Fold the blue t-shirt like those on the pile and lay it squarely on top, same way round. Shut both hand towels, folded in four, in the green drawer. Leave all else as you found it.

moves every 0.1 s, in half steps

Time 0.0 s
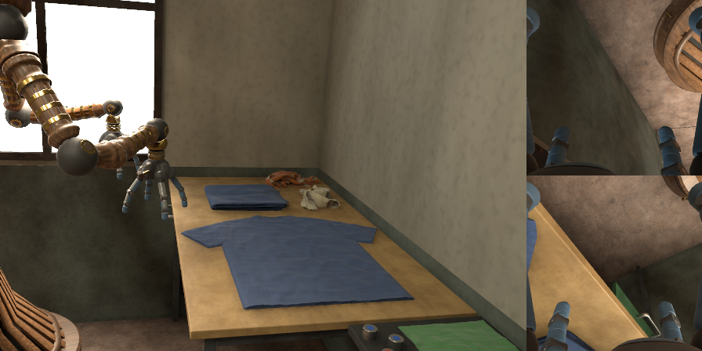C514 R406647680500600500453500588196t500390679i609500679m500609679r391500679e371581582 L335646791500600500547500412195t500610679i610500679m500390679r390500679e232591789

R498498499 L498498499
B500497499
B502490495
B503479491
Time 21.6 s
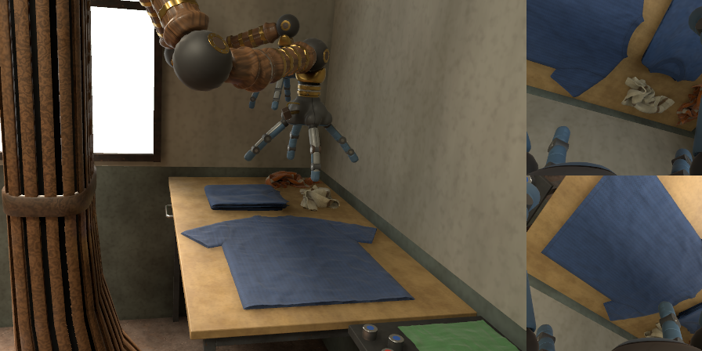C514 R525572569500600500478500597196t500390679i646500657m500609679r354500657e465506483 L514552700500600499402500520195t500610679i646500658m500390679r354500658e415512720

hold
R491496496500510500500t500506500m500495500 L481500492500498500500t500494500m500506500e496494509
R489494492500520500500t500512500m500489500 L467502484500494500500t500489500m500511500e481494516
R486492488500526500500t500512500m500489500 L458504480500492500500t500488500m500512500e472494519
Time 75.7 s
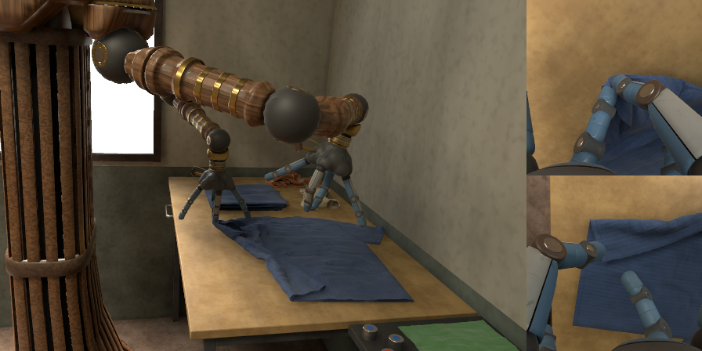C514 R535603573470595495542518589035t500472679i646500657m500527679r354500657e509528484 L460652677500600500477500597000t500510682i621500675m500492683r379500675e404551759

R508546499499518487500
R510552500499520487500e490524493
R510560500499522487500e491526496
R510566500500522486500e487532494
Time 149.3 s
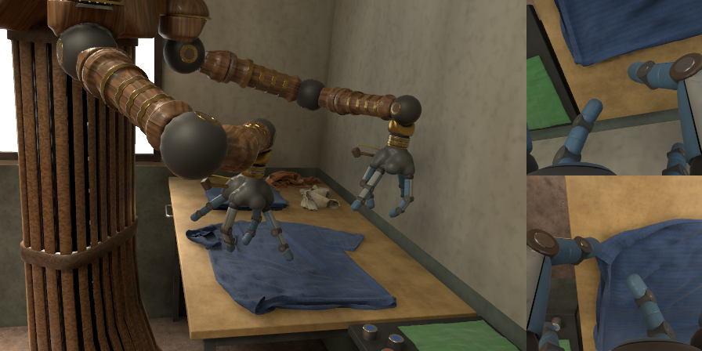C514 R487619544487599499549507587051t500465679i646500657m500535679r357500660e468537446 L585603588488599496430494571050t500535678i643500660m500465679r361500664e536536678

R507452507501486506500 L447454580500502507500r493500494
R507454507499486504500 L443458582500502507500
R510454507499486504500e526466516 L440462585500502507500
R510456510501486506500 L439466587500502507500e462472583
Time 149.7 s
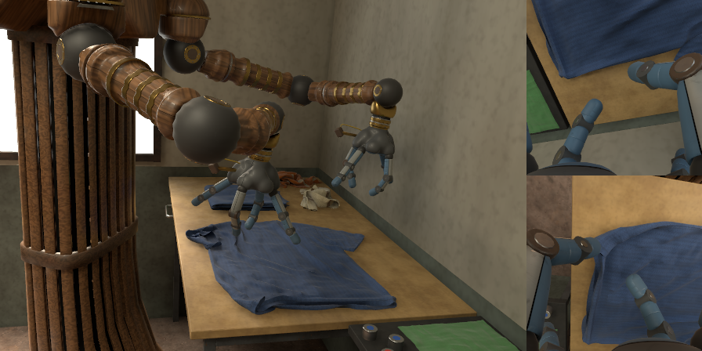C514 R489608546484599497539509592051t500465679i646500657m500535679r357500660e473530448 L573594606485599496431493572050t500535678i643500660m500465679r354500658e528535697

R512458511501488506500 L438470586500500507500e459458583
R511460508499490504500 L438474586500500507500e452472579
R511462508499490504500 L439478584498502506500e448490571
R510466507499490504500 L444482576498502506500e450482565
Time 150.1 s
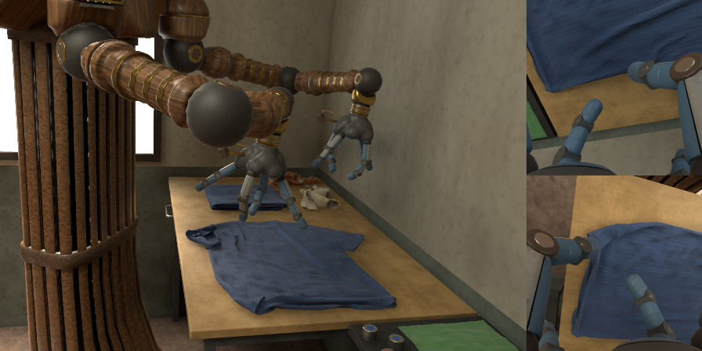C514 R492600548481598496531510594051t500465679i646500657m500535679r357500660e477524451 L562588623483598495432491572050t500535678i643500660m500465679r354500658e516529716

R505480503 L465488544e472478537
R500494500500498500500 L486496512e497484508
Le507498493
hold
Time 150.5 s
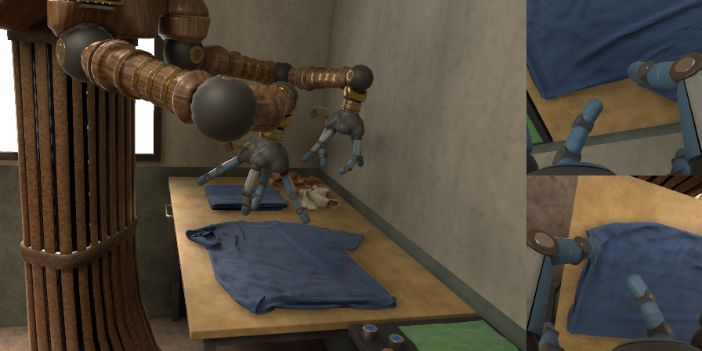C514 R493597549480598495527511596051t500465679i646500657m500535679r357500660e479523453 L556587631481598495432490573050t500535678i643500660m500465679r354500658e512526721

hold
L496498502
hold
R496498499 L494496501
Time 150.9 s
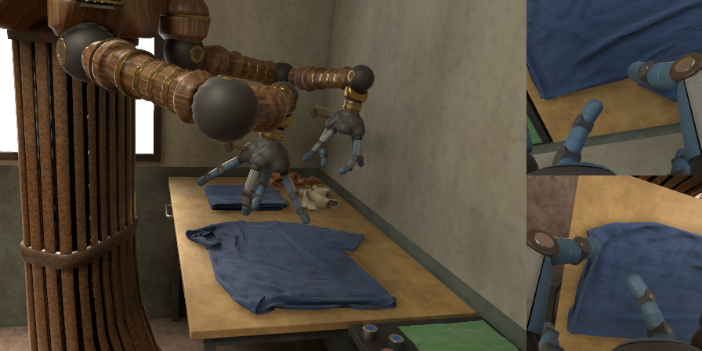C514 R493597549480598495527511596051t500465679i646500657m500535679r357500660e479523453 L556587631480598495432490573050t500535678i643500660m500465679r354500658e512526721

hold
hold
hold
hold
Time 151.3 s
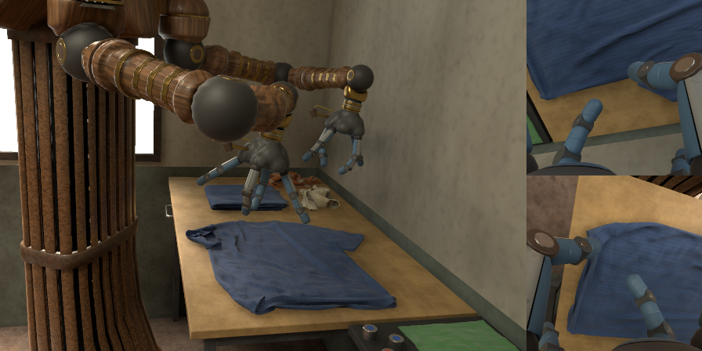C514 R493597549480598495527511596051t500465679i646500657m500535679r357500660e479523453 L556587631480598495432490573050t500535678i643500660m500465679r354500658e512526721

hold
R498512499500506497500t500505500m500494500r497500498 L501506481501500498500
R504526498501512496500t500510500m500490500 L505514462
R505534496501516496500t500507498i498500502m500489496r499500499 L509522445502498497500
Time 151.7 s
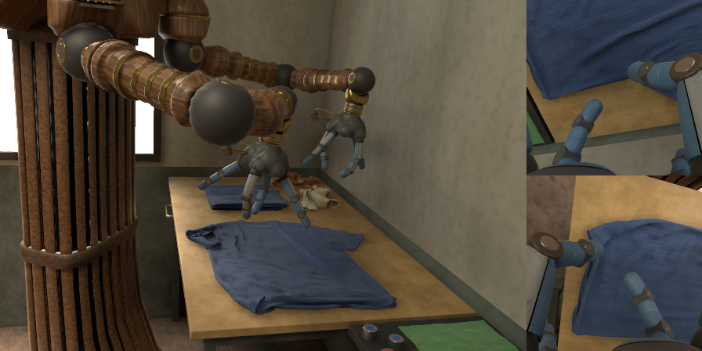C514 R494601549481598496533510594038t500472679i646500657m500529679r355500658e478525452 L557589626481598495432490573050t500535678i643500660m500465679r354500658e514527718

R507536497499516494500t500501500i499500500m500498500r499500499 L511526439502498494500
R506538499499518494500t500502500m500498500 L511532432e537512450
R507540500500518493500t500509497i498500502m500488495r502500502 L512538430501498496500
R508542499500518493500t500500501i502500499m500500501r499500500 L513542426500498493500
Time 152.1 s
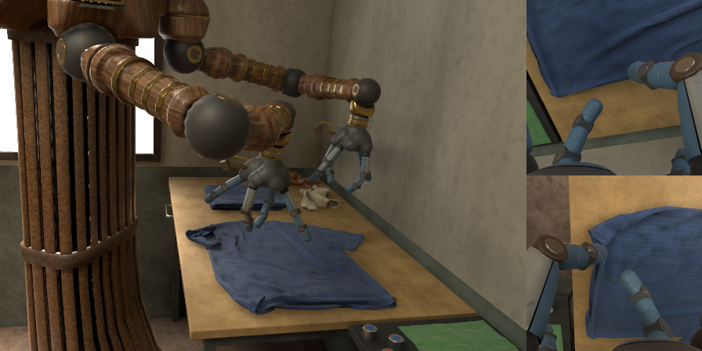C514 R496610549485599498546509588024t500477677i645500658m500521676r355500658e476530452 L561597611484599496431491571050t500535678i643500660m500465679r354500658e522530708

R508542499500520493500t500501500i501500500m500497499 L512548423501498491500
R508544499500522493500t500509495i497500502m500486493r502500502e490524498 L513554422501500491500
R508546499500522493500t500500501i500500499m500502502r499500499 L515560423501498491500
R508546499500520493500t500504499i499500501m500495498r501500500 L514566427501498491500e527528431
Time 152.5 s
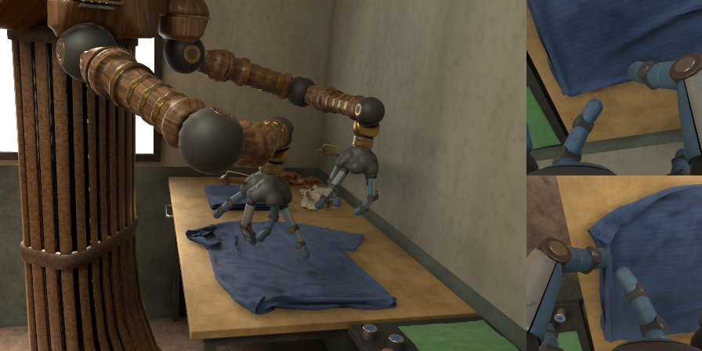C514 R499619549489599499558507581013t500482675i643500660m500514673r356500659e474536451 L564608597488599498430493571050t500535678i643500660m500465679r354500658e529536693

R508546499500520493500t500494504i503500498m500511505r498500498 L513570429501498491500e524528431
R508544499499520492500r497500497 L511572435501498491500e518532432
R507542500499520492500t500496502m500507503 L511574439501498491500e513534436
R507542500500520493500 L508574447500498490500
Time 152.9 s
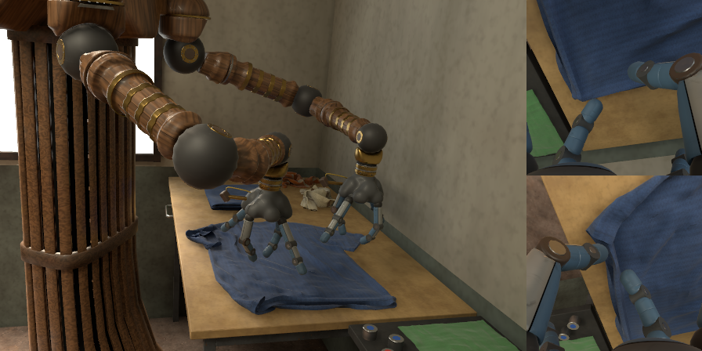C514 R501630549494600500572504569029t500476679i645500658m500524678r357500660e472543452 L568626580494600500428496570050t500535678i643500660m500465679r354500658e533542679

R507542500500518493500 L507574451500498490500
R507538500499518494500r496500496 L506572460501500491500
R507536500499516494500 L507570466500500493500e499532453
R507532500499514494500 L505568472e497530459
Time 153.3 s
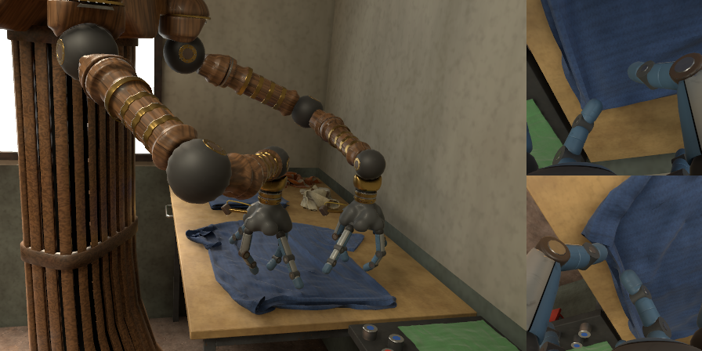C514 R504639549498600500580502559030t500475679i645500658m500525679r357500660e469550453 L570643572499600501428499569050t500535678i643500660m500465679r354500658e534550668

R504528501499514494500r497500497 L503566478e495532462
R502516501 L500562483500500497500e492532465
R500504500501502498500r497500497 L502556487e492528470
L500548490e492524473
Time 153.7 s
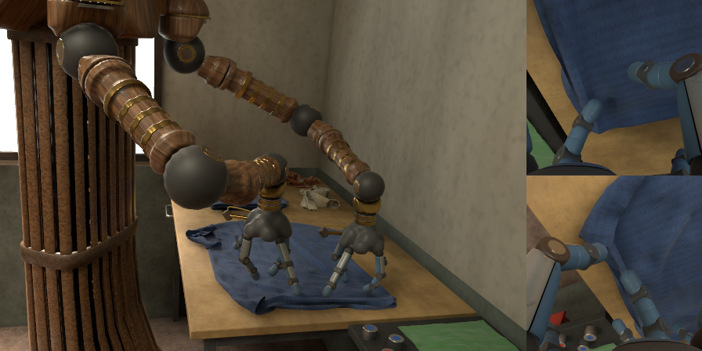C514 R505642549500600500583500555030t500475679i645500658m500525679r358500661e468553453 L571656568500600501428499569050t500535678i643500660m500465679r354500658e532556661

L500538493e493520478
Rr497500497 L500522497
hold
hold
